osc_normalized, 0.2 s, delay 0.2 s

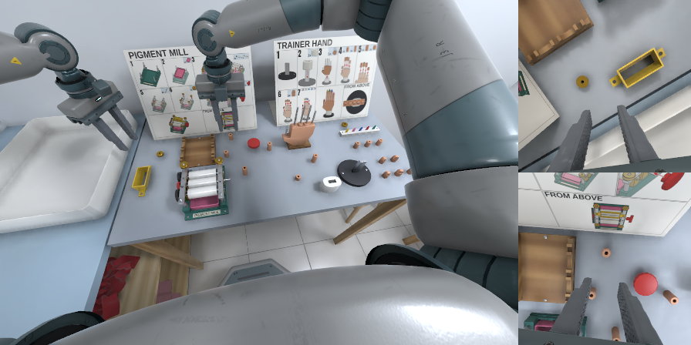R 611 3 102, 0 0 -100, -9 -100 0, 40. L 602 329 100, 0 0 -100, -91 41 0, 40. Camera 127 -12 499, 56 -11 -82, -19 -98 0

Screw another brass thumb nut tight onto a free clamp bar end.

[0.041, -0.301, -0.014, -0.011, 0.010, 0.431, 0.37, 0.028, -0.103, -0.062, -0.011, 0.011, 0.412, 0.38]
